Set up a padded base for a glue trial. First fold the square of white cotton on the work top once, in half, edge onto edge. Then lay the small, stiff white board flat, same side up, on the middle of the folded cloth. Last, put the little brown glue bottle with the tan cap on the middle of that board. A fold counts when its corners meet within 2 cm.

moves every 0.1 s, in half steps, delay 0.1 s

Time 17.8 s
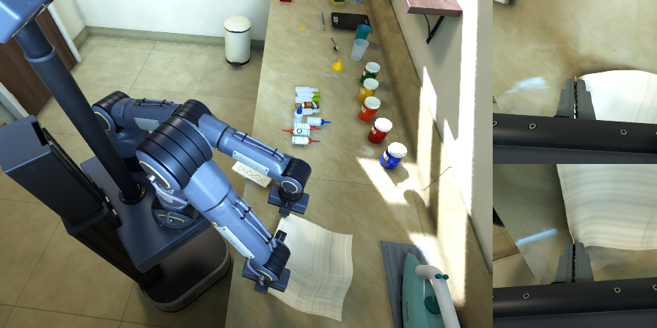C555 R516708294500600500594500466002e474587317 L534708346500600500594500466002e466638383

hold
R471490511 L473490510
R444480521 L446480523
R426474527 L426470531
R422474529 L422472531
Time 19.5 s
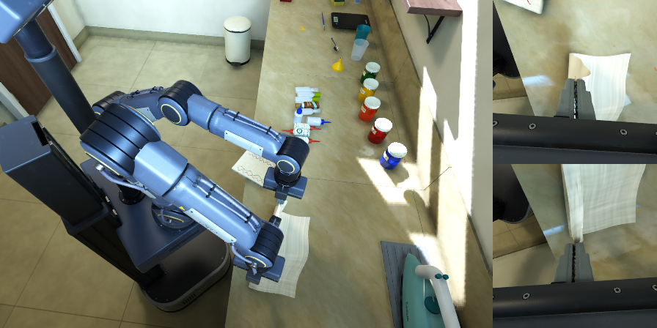C555 R511691296500600500594500466002e453584321 L530691349500600500594500466002e461625386

hold
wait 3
R502500500 L500502500
R522510498500494500500 L514516499497498494500
R542522496500490500500 L532530495497498488500
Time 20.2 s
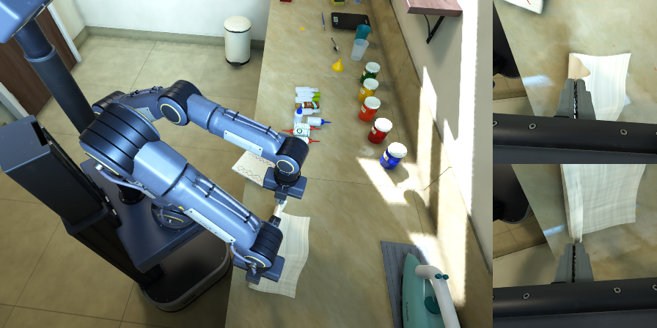C555 R511691296500600500594500466002e453584321 L530691349500600500594500466002e461625386

R552534493500492500500 L542538494495496484500
R553542487 L543544492495494484500
R549544486 L543544492494496482500
R547546486 L543544490494498482500
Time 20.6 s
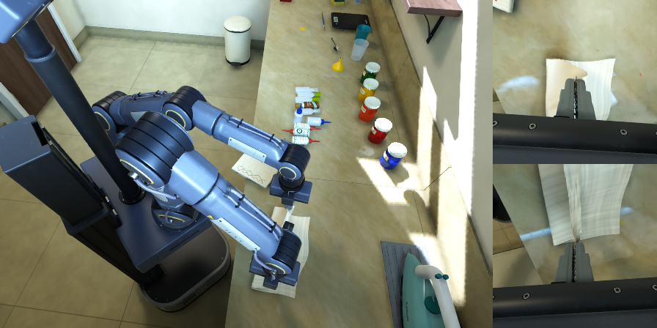C555 R522698294499600500596501471002e469586318 L538699348510599496595490470002e463630385

R545548486 L541542490494498480500
R543550486 L539542491494498480500
R535544487 L533536491494498482500
R527534490 L523526492495500486500
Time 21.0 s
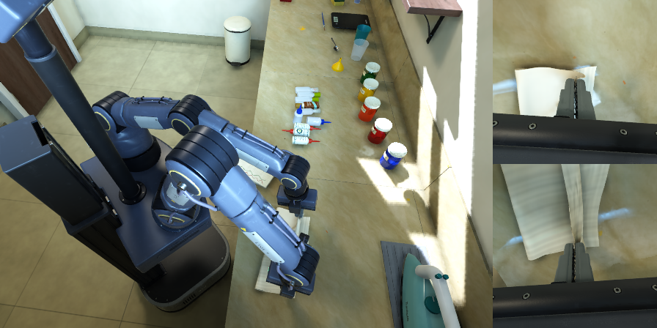C555 R532709291499600500596501471002e486591315 L548709346523597493593476472002e465636384

R514518495 L510514495497500492500
L502502500500500496500
R496498500
hold
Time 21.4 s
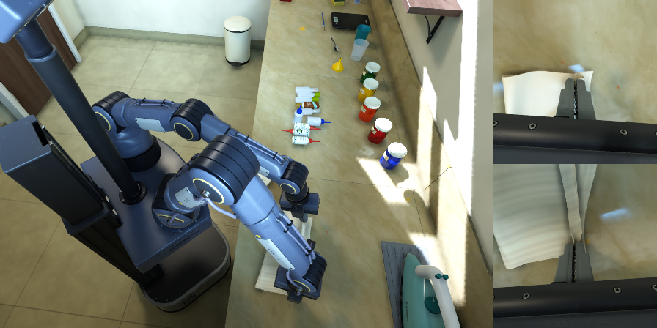C555 R536714290500600500596500471002e492594314 L552713344529595491591469472002e466638384

hold
hold
R498498500 L506498499498500496500
R500498500 L514496497497500492500
R502498502 L516496497497500490500
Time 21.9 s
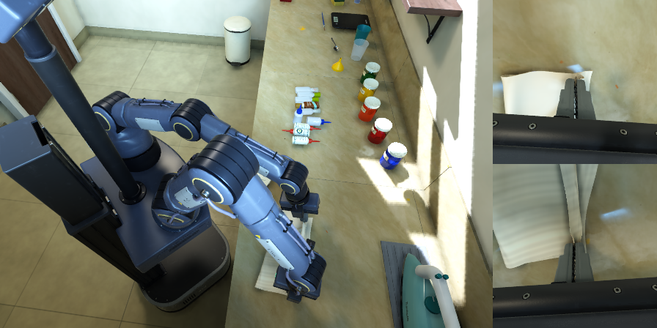C555 R536714290500600500596500471002e493594314 L553713344530595490591468472002e466638384

L514498497497500490500
R500498500 L508498499
hold
hold
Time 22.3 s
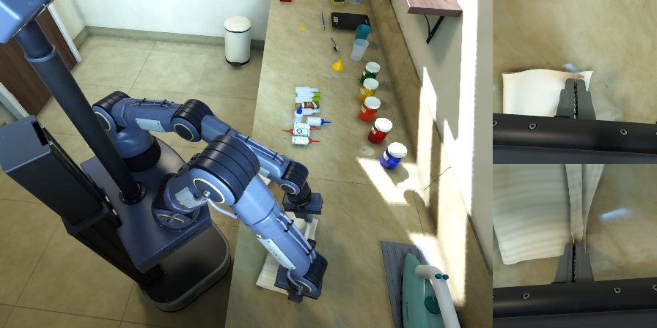C555 R537714290500600500596500471002e493595315 L556713343536593488589462473002e466639384

hold
R496498500500500500524
hold
R498498500
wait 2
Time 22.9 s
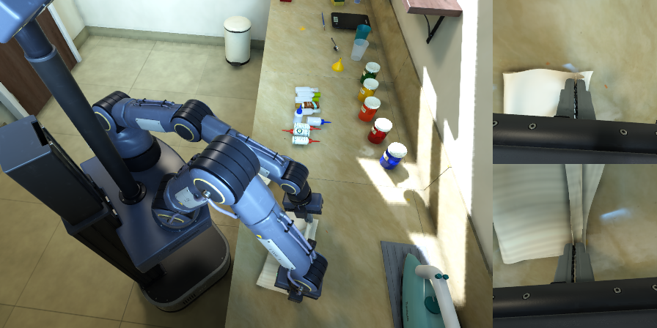C555 R537714290500600500596500471009e493595314 L556713343536593488589463473002e466639384

hold
R498492500
R498480500
R496470500
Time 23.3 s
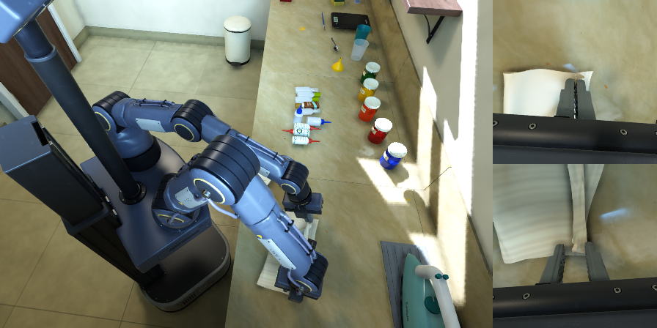C555 R537713290500600500596500471026e493594315 L556713344536593489589463473002e466639384

R496462500
R498460500
R498466500
R496478500
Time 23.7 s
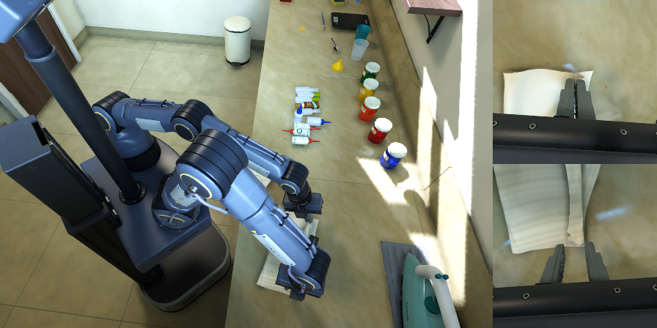C555 R537706290500600500596500471026e487592315 L556713344536593489589463473002e466639384

R498488500
hold
hold
hold
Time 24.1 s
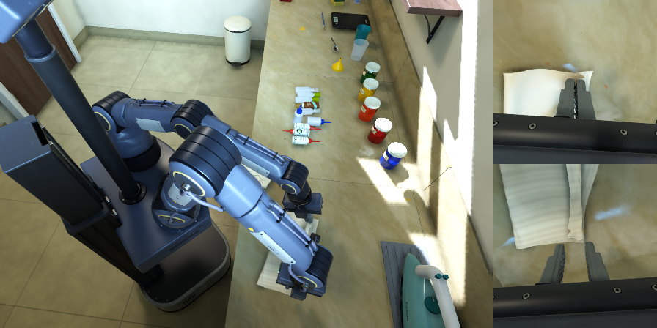C555 R537703290500600500596500471026e485591316 L556713343536593489589463473002e466639384

R479512510498500496514
R460524520497500494500
R450532524499500494500
R454536522500500496500
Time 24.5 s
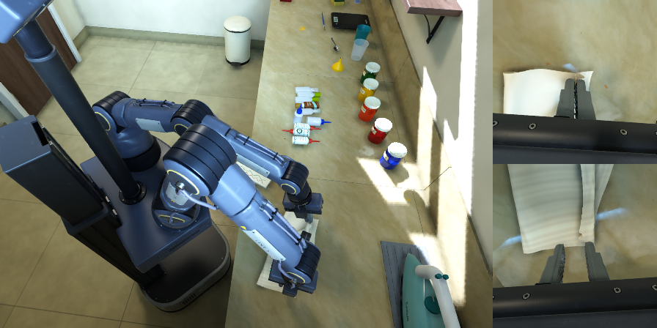C555 R532707293503600499596497471026e483590316 L556713344536593489589463473002e466639384

R471538515
R487536507500500498500
R494524503
hold
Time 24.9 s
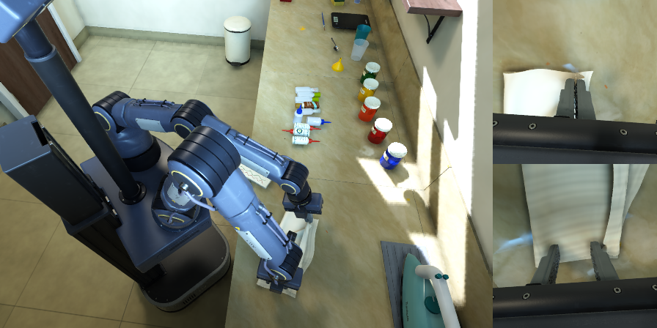C555 R527715295504600499596496471040e485591316 L556713343536593489589463473002e466639384

hold
hold
hold
R498502500
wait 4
R506502497500500498540
R514502495500500498540
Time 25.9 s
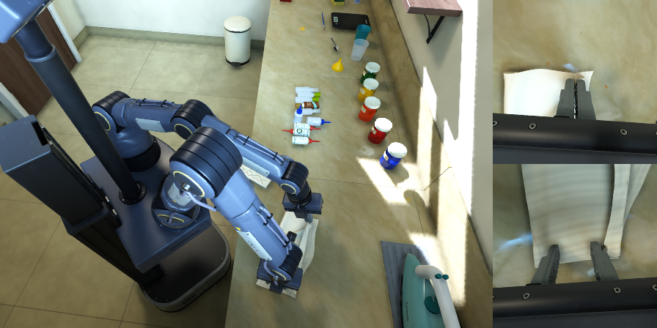C555 R527715295504600499596496471040e486591315 L556713344536593489589463473002e466639384

R520500494500500500540
R522500494500500500540
R522500494500500498540
R520500494500500498529
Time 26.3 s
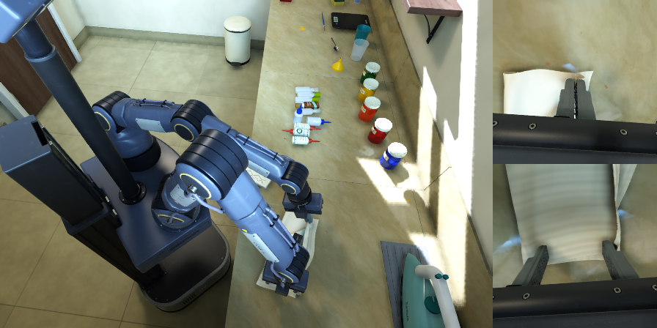C555 R531715294504600499595496471077e488592315 L556713343536593489589463473002e466639384

R514500495
R508502497
hold
hold
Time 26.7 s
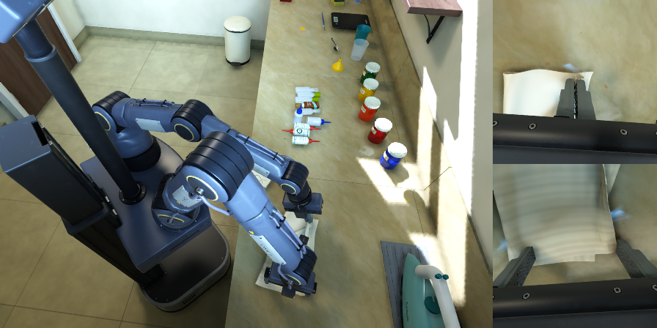C555 R534715293503600499596497471106e490593315 L556713344536593488589462473002e466639384

hold
R502482500
R508466499
R524468494500500500500
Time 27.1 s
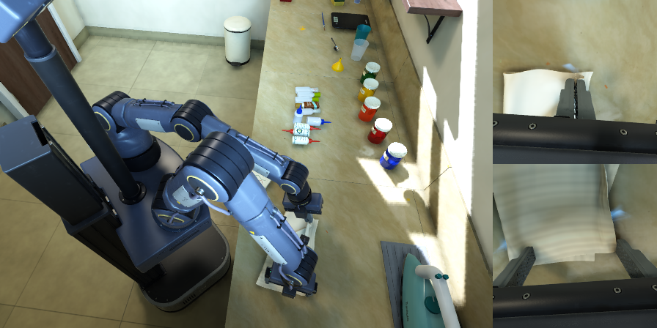C555 R535714293503600499596497471106e490593315 L556713343536593489589463473002e466639384

R541484490500500504500
R543494490501500506500
R534496493
R516498497
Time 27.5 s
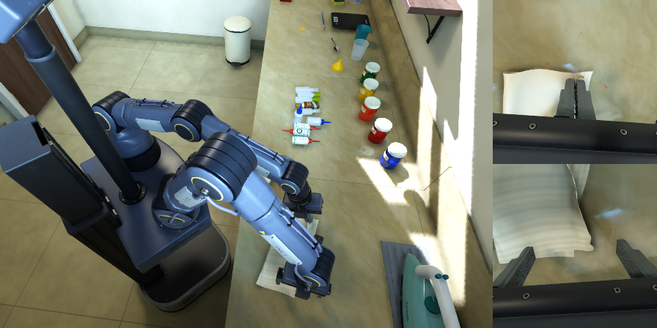C555 R542710291501600500596499470106e493594315 L556713343536593489589463473002e466639384

R504498500502500500500
hold
R498498500500500500500
hold
